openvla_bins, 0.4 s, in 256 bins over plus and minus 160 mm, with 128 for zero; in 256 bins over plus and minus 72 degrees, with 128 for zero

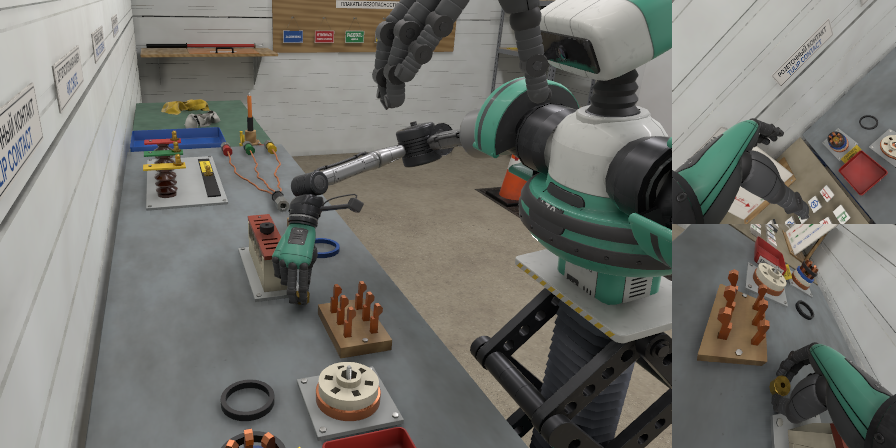R -68 140 1124, -3 92 39, -22 37 -90, 24, tips 15 28 123, 24 67 125, 6 67 124, -10 40 59, -21 40 53. L 98 -104 423, -2 92 39, 99 -3 12, 96, tips 15 12 123, 21 -106 124, 4 -106 125, -13 -107 122, -28 -104 102. Base. Camera 591, 2 -92 -39

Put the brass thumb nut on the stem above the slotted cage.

137 91 84 129 109 120 25 128 128 128 128 128 128 128 128 128 128 129 127 128 129 127 128 128 128 128 128 128 255 128 128 128 128 128 128 128 128 128 128 128 128 128 128 128 128 128 128
